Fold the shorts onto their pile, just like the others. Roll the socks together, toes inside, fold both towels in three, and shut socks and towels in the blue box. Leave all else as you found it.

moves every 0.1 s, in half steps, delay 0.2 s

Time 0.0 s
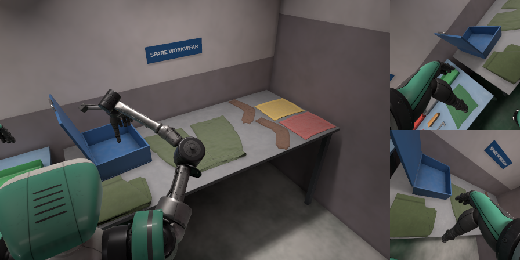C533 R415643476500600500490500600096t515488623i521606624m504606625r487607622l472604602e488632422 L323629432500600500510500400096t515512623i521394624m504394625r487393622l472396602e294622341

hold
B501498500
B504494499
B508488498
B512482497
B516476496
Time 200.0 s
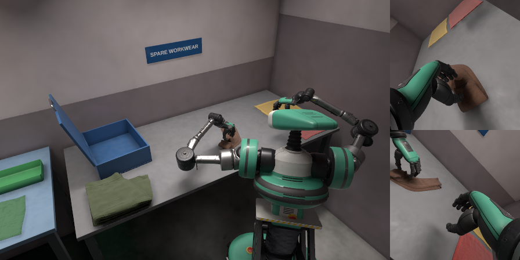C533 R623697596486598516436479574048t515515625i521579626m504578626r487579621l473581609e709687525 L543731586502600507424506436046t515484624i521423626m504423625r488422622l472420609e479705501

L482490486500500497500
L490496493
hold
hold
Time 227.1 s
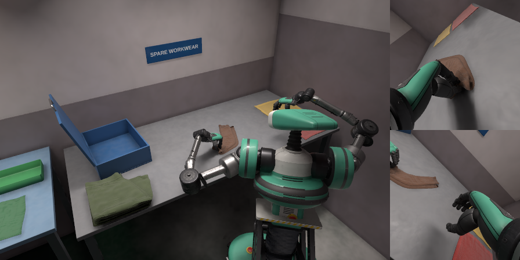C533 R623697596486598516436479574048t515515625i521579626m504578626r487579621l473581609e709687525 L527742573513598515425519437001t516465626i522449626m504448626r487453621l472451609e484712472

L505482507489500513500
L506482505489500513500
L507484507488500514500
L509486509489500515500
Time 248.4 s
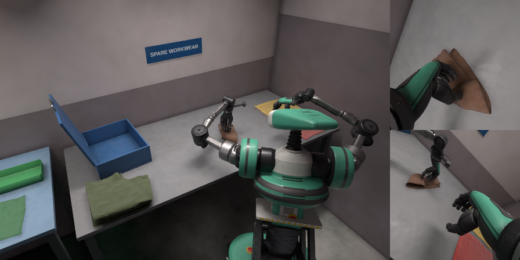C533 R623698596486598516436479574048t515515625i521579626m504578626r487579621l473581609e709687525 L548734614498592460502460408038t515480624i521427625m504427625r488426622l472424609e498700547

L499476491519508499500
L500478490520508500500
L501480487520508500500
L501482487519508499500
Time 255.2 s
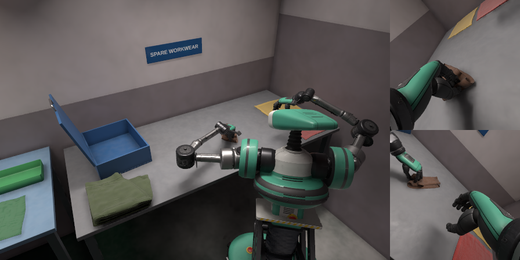C533 R623697596486598516436479574048t515515625i521579626m504578626r487579621l473581609e709687525 L550742597509597523453524415005t515466625i522446627m504446626r488448622l472447609e479700501

Lt502475491i499513495m501506497
Lt504464485i498518492m501509495
L500504500t504462482i497518491
Lm501509495
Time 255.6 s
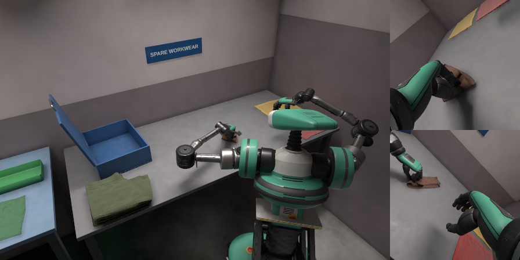C533 R623697596486598516436479574048t515515625i521579626m504578626r487579621l473581609e709687525 L550742597509597524453525415002t515466625i522451625m504449625r487452622l472451609e479700501

Li497520491
Lt504464483
hold
hold
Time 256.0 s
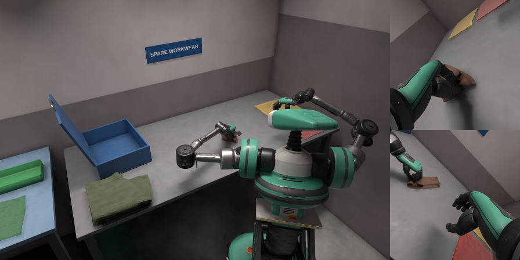C533 R623697596486598516436479574048t515515625i521579626m504578626r487579621l473581609e709687525 L550742597509597523453525415001t515464625i522449626m505449625r487452622l472451609e479700501

L498500501497498502500
L500498503494498502500
L501496504491496504500
L500494507489496505500
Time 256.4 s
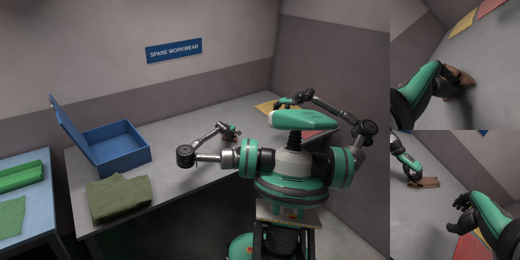C533 R623697596486598516436479574048t515515625i521579626m504578626r487579621l473581609e709687525 L550741598508598521454522414000t515464625i522449626m505449625r487453622l472451609e479700502

L501490509486494508500
L501488509486494508500
L501486509486492508500
L501486509486492508500
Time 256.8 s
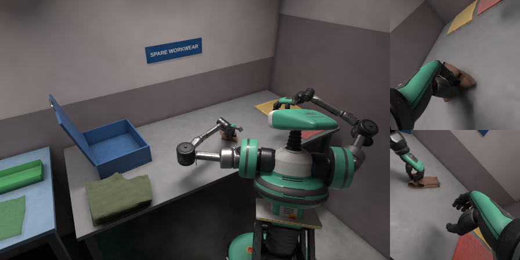C533 R623697596486598516436479574048t515515625i521579626m504578626r487579621l473581609e709687525 L550739599502599512456511411000t515464625i522449626m505449625r488453622l472451609e480700509

L501486512485492506500
L501484512485492506500
L502484513485492506500
L502484513486492505500
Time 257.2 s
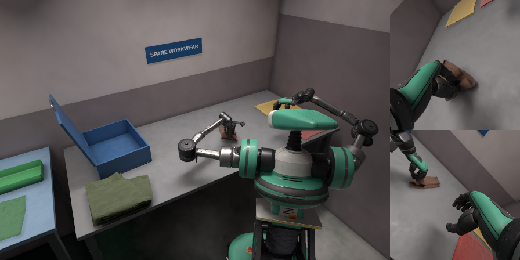C533 R623697596486598516436479574048t515515625i521579626m504578626r487579621l473581609e709687525 L550736601497600501461500408000t515463625i522449626m505449625r488453621l472451609e481701517

L503486515486490505500
L502488513486490508500
L502488516486492508500
L502490516486492505500
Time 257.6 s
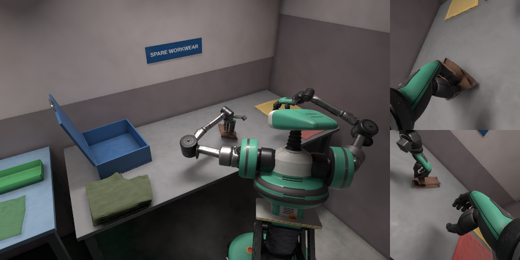C533 R623697596486598516436479574048t515515625i521579626m504578626r487579621l473581609e709687525 L550734603493599491467489406000t515463625i522449626m505449625r488453621l472451609e484701526

L502492516486490505500
L502496516486490505500
L500496517486490505500
L498498518485490503500
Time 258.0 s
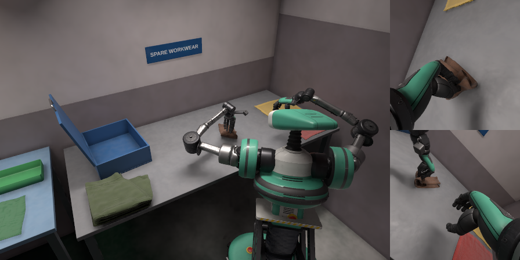C533 R623697596486598516436479574048t515515625i521579626m504578626r487579621l473581609e709687525 L550732606491598482473480406000t515463625i522449626m505449625r488453621l472451609e488701534

L498498518485490503500
L498498518485490503500
L500498520486490505500
L498498521486492505500
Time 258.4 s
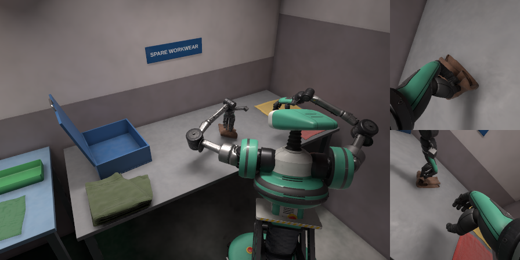C533 R623697596486598516436479574048t515515625i521579626m504578626r487579621l473581609e709687525 L550732609491595471480469407000t515463625i522449626m505449625r488453621l472451609e493701541

L498500521486492505500
L498500521485490503500
L498502521487490502500
L498504521487490502500
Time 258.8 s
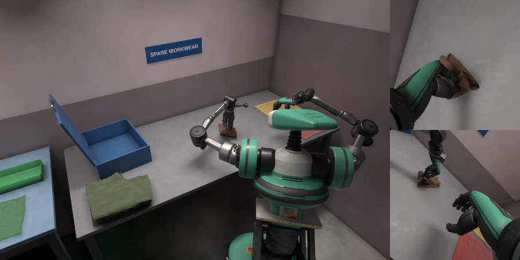C533 R623697596486598516436479574048t515515625i521579626m504578626r487579621l473581609e709687525 L550732613491591460487459410000t515463625i522449626m505449625r488453621l472451609e498701548

L498506521487490502500
L498506521487490502500
L495508521487490502500
L497508520488492501500
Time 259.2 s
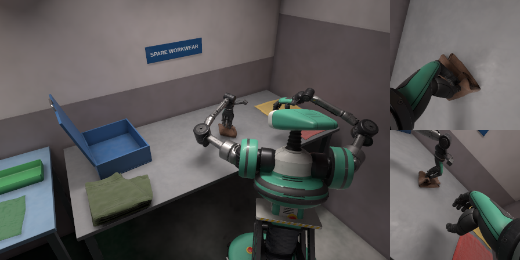C533 R623697596486598516436479574048t515515625i521579626m504578626r487579621l473581609e709687525 L549733617493587451494451413000t515463625i522449626m505449625r488453621l472451609e503700553

L498508514490494500500
L498506511493494500500
hold
hold
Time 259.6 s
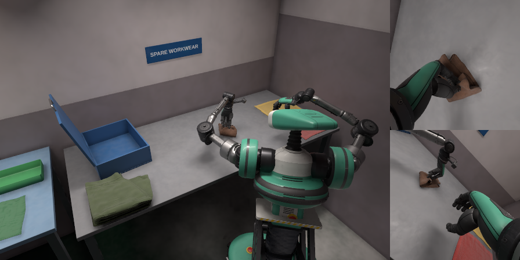C533 R623697596486598516436479574048t515515625i521579626m504578626r487579621l473581609e709687525 L549734621496583444499444417000t515463625i522449626m505449625r488453621l472451609e508700556

hold
hold
L500500500
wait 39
L499500506497500500500e505492504
L498502511496498501500
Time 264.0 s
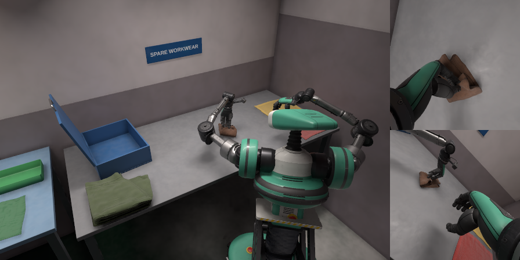C533 R623697596486598516436479574048t515515625i521579626m504578626r487579621l473581609e709687525 L549734621496583444499444417000t515463625i522449626m505449625r488453621l472451609e508701557

L497504517493496500500
L497506517493496500500
L497508517491496501500
L496510515491496501500
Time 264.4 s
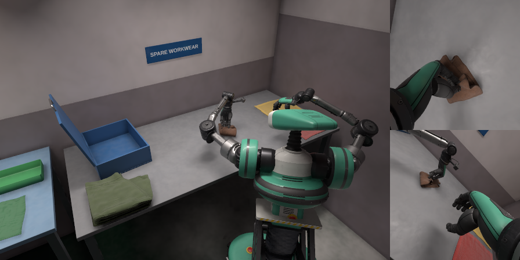C533 R623697596486598516436479574048t515515625i521579626m504578626r487579621l473581609e709687525 L548735624497580440500440420000t515463625i522449626m505449625r488453621l472451609e511699559

L498512514490494500500
L499512508490496500500
L501514504488496501500
L501516502490496500500
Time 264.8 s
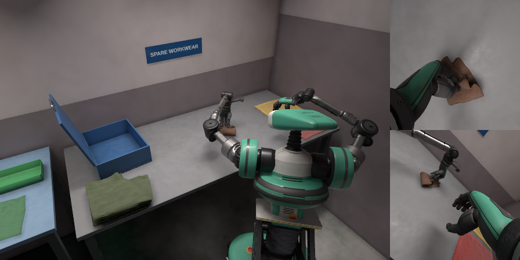C533 R623698596486598516436479574048t515515625i521579626m504578626r487579621l473581609e709687525 L548738626499575434503434425000t515463625i522449626m505449625r488453621l472451609e517700562

L501514494492498499500
L499510488494500499500
L500506483496500501500
L500502480
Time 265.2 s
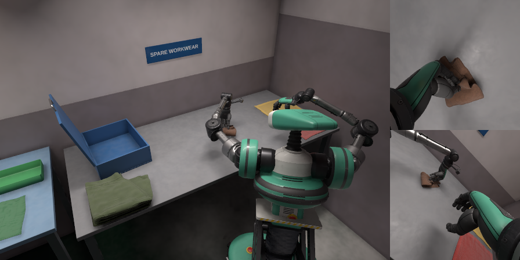C533 R623698596486598516436479574048t515515625i521579626m504578626r487579621l473581609e709687525 L548740625500571430503430429000t515463625i522449626m505449625r488453621l472451609e519701564

hold
hold
hold
hold
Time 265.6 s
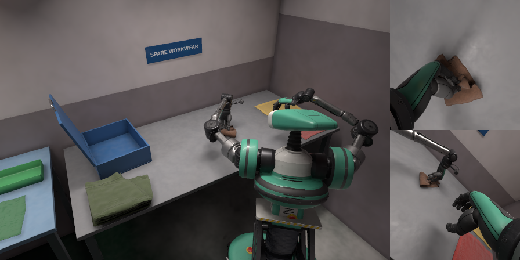C533 R623698596486598516436479574048t515515625i521579626m504578626r487579621l473581609e709687525 L548740623500571429504429429000t515463625i522449626m505449625r488453621l472451609e517701562

hold
L499500498
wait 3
L500498500504500499500t504467485i497519492m500508496r500499500l500499500
L500496500507500500500t502482493i499503499m499498499r499491501l498492501
L500496500510500500500t500507499i499486500m499486500r499481502l498480502
L500496500510500500500t500519500i499478501m500480501r499472501l500476500
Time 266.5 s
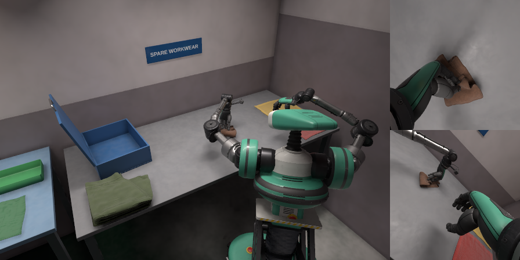C533 R623697596486598516436479574048t515515625i521579626m504578626r487579621l473581609e709687525 L548740623500573432504432427000t515462624i522447626m504446625r487448622l471446610e515701562

L500496500512500499500t500524500i499477498m500484500r501480500
L500496500512500499500i500482498m500487500r501490498
L500496500512500499500t500505500i500488498m500490500r501497499l501494499
L500496500510500500500i500491499m500491500
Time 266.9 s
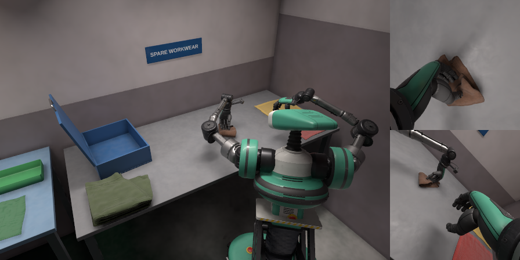C533 R623697596486598516436479574048t515515625i521579626m504578626r487579621l473581609e709687525 L548740623500578437504437422041t515483624i521426625m504429625r487425622l472426610e512702560

L500496503510500500500
L499494506510500500500t500499500m500496500r500499500
L499492508513500501500i500498501
L500488510516500501500t500495499i500501501m500499500r500502500l500502500
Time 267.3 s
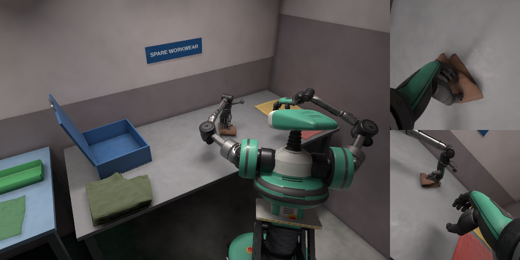C533 R623698596486598516436479574048t515515625i521579626m504578626r487579621l473581609e709687525 L548739624500583444504444417049t515483624i521418624m504420625r488423622l472422609e509702558

L500484510518500502500t500490499i500506501m500503500
L499480506518500502500t501485498i500509500m500505500
L500480500520502500500t500504501i500501501m500501501r500498500l500498500
L500480497520502500500i500500501m500501500
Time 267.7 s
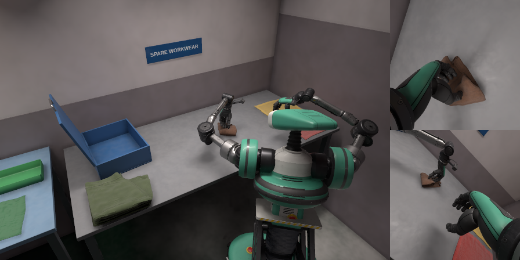C533 R623697596486598516436479574048t515515625i521579626m504578626r487579621l473581609e709687525 L548736626499589455504455411033t516472623i521425625m504423625r488425622l472423609e507701556

L501478494520502500500i500499500
L501476494520504500500t500504500m500501500
L500476493520504500500e475490476
L500476493520504500500
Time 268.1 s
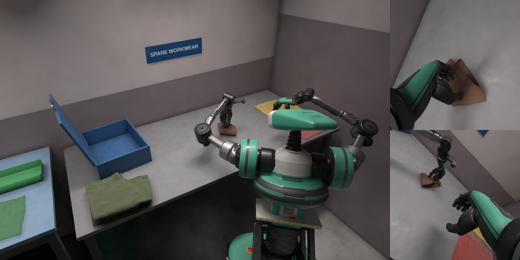C533 R623697596486598516436479574048t515515625i521579626m504578626r487579621l473581609e709687525 L548732626497595468502468405044t515482625i521424625m504424625r488423622l472421609e502701552

L500476490520504500500
L499480488519504499500
L499482488520504498500
L500484486520504498500
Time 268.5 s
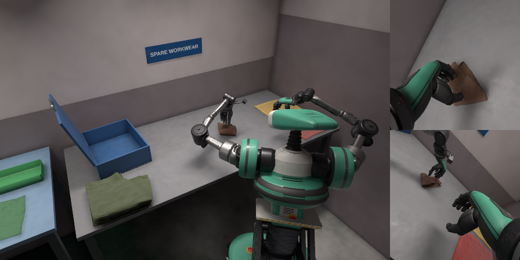C533 R623698596486598516436479574048t515515625i521579626m504578626r487579621l473581609e709687525 L548728625497598482500482402044t515483624i521424625m504424625r488423622l472421609e497699547

L499484481520504500500
L498484477520504500500
L498486477517504500500
L499490478516504498500
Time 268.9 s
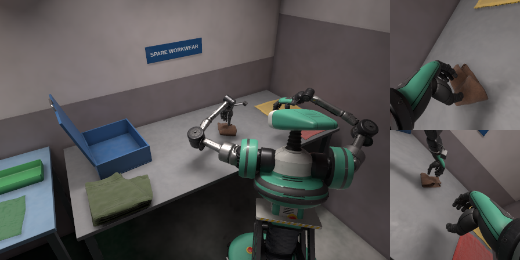C533 R623697596486598516436479574048t515515625i521579626m504578626r487579621l473581609e709687525 L548725621497600496497496400044t515483624i521424625m504424625r488423622l472421609e492700540

L499492481513504498500
L498494484509504499500
L500496490504502499500
hold
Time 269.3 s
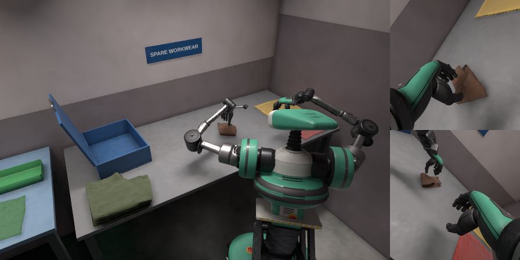C533 R623697596486598516436479574048t515515625i521579626m504578626r487579621l473581609e709687525 L547723618497600505494505400044t515483624i521424625m504424625r488423622l472421609e488700534

hold
hold
L499500496503502500500
L500502490506504501500
L500506486510508500500
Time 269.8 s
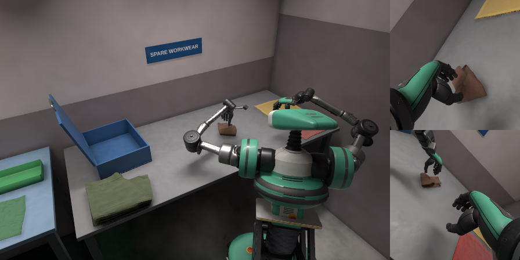C533 R623698596486598516436479574048t515515625i521579626m504578626r487579621l473581609e709687525 L548724618497600506494506400044t515483624i521424625m504424625r488423622l472421609e488700533

L499510481512512499500
L500516480513514498500
L500522480513514498500
L499534481514510500500
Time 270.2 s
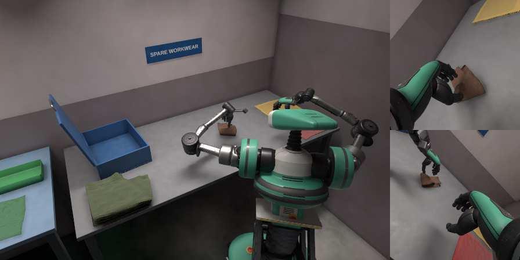C533 R623697596486598516436479574048t515515625i521579626m504578626r487579621l473581609e709687525 L548725615498599514487513402044t515483624i521424625m504424625r488423622l472421609e485701527

L497544482514504500500
L498552487513500498500
L498554494512500496500
L499544498
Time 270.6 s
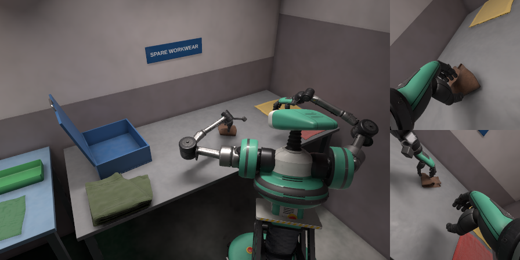C533 R623697596486598516436479574048t515515625i521579626m504578626r487579621l473581609e709687525 L547734612500597523483523404044t515483624i521424625m504424625r488423622l472421609e482701518

L500530497504500499500
L500516497
L499506498502500499500
L500500500
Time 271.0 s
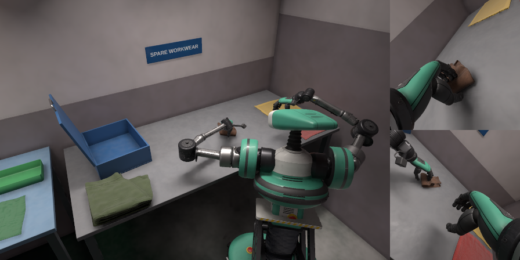C533 R623697596486598516436479574048t515515625i521579626m504578626r487579621l473581609e709687525 L547741612500596527483527405044t515483624i521423625m504424625r488423622l472421609e481701516

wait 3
L500500500i500501501
L500502500
hold
L500504500
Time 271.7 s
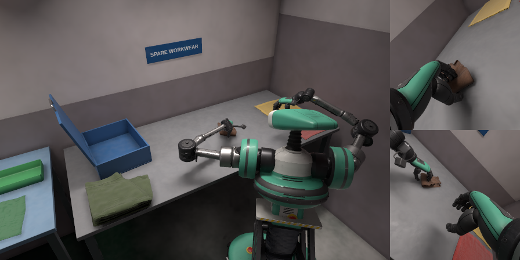C533 R623697596486598516436479574048t515515625i521579626m504578626r487579621l473581609e709687525 L547741612501596528484527405044t515483624i521424626m504424625r488423622l472421609e481701516

Li500501499
hold
hold
L498502501
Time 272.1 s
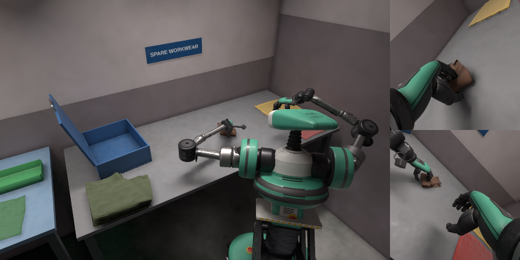C533 R623697596486598516436479574048t515515625i521579626m504578626r487579621l473581609e709687525 L547741612501596528484527405044t515483624i521424625m504424625r488423622l472421609e481701516

hold
L500502500
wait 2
Li501500500
hold
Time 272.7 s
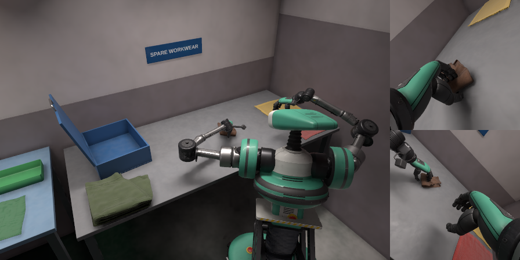C533 R623697596486598516436479574048t515515625i521579626m504578626r487579621l473581609e709687525 L547742612501596528484527405044t515482624i522424625m504424625r488423622l472421609e481701516

hold
Lt500499500r500501500l500502500
Lt500495500i499505500m500505500r500505500l500506500
L501500504
L502502506t500495500m500505500r500505500l500506500
L502502506t500496500i500505500m500505500r500505500l500506500
L499502506t500496500m500505500r500505500l500505500
L500502507t500496500i500505500m500505500r500505500l500505500
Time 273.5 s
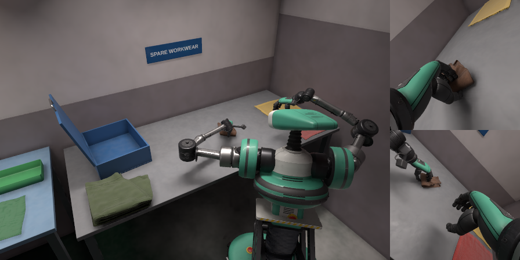C533 R623697596486598516436479574048t515515625i521579626m504578626r487579621l473581609e709687525 L548742613501596528484527405033t515477624i521429625m504429625r488429622l472430609e481701517

L502504506t500495500i500505500m500505500r500506500l500505500
L502504506t500495500i500505500m500505500r500506500l500505500
L501504504t500495500i500505500m500505500r500506500l500505500
L501504504t500495500i500505500m500506500r500506500l500505500
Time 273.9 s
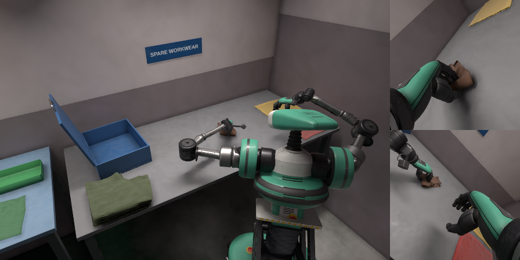C533 R623697596486598516436479574048t515515625i521579626m504578626r487579621l473581609e709687525 L548742614501596528484528405024t515473625i521433625m504434625r488435622l472435609e481702518

L502504506t500494500i500506500m500506500r500506499l500505500
L500506507t500493500i500506500m500506500r500507499l500505500
L500506507t500492499i500507499m500506499r500506499l501505500
L501506504t500496499i500508499m500507499r500506500l501505500
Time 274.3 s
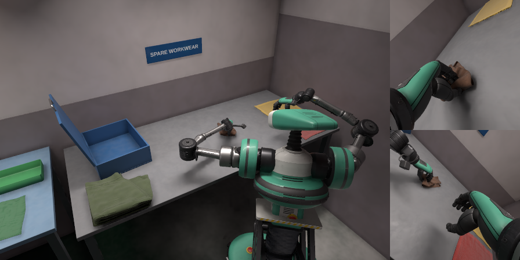C533 R623697596486598516436479574048t515515625i521579626m504578626r487579621l473581609e709687525 L548742616501596528483528405016t515470626i521438626m504440626r487442622l472442609e482702519

L501504504i500508499m500507499r500506500l500505500
Lt501487497i500505498m501503499r500503499l500501500
Lt502473491i499511495m501505497r500503499
Lt504462484i499516492m501508495
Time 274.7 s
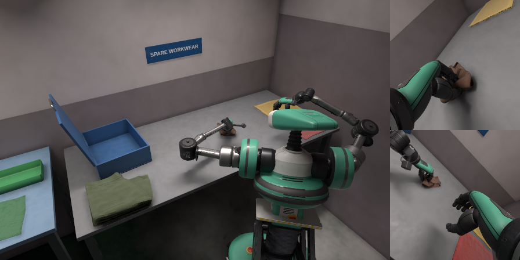C533 R623697596486598516436479574048t515515625i521579626m504578626r487579621l473581609e709687525 L548741616501596528483528405013t515471626i521443626m504443626r487447622l472448609e482702520

L502504499t504462483i498519492m500510495
Lt504465484
Lr501503499
Lt505466484
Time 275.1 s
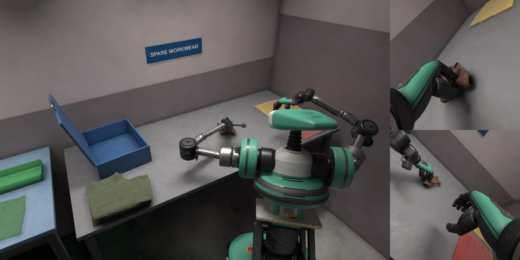C533 R623697596486598516436479574048t515515625i521579626m504578626r487579621l473581609e709687525 L548741616501596528483528405008t514465625i519441626m503443625r487446623l473447609e482702520

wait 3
L498500501496500501500
L498498501493500500500
L498496504490498503500
L499494506487496502500
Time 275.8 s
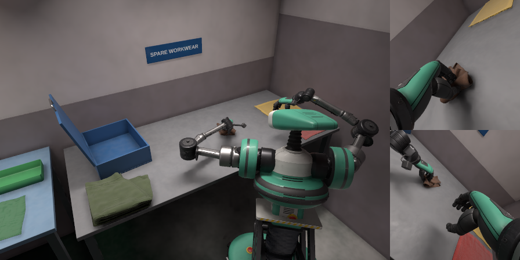C533 R623697596486598516436479574048t515515625i521579626m504578626r487579621l473581609e709687525 L548741616501596526483526405008t514464625i518441626m503443625r487446623l473447609e482702520

L499490508484496502500
L499488508482496503500
L499486508482496503500
L499486508482496503500l500501500
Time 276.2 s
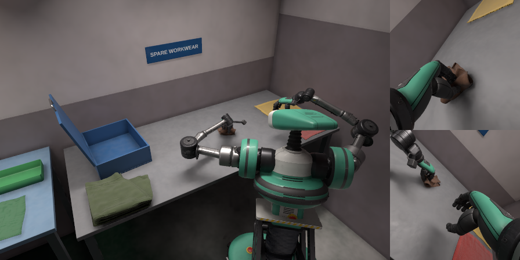C533 R623697596486598516436479574048t515515625i521579626m504578626r487579621l473581609e709687525 L548739617499599516485515402008t514464625i518441626m503443625r487447622l473447609e484702525

L500484510482496503500
L501484512482496503500
L500484514482496503500
L499482516482496503500
